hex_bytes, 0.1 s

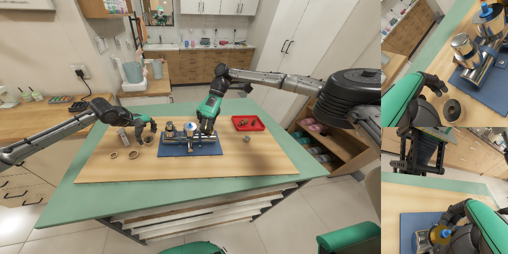R 86 362 397, 1 100 1, -56 2 -83, 28, tips 15 25 124, 24 68 125, 5 68 125, -10 40 59, -21 39 54. L -181 403 388, 1 100 0, -42 1 -91, 64, tips 15 -7 124, 24 -86 125, 6 -86 125, -10 -41 66, -22 -39 59. Base. Head -11 36. Camera 1331, 1 67 74, 100 -2 0

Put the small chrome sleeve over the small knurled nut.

8008008008027E6A8EDD38008008008008008008008008008008008007FC80A7F380080080080080080053C800800800800800800800800800800800800800800800800800800800800
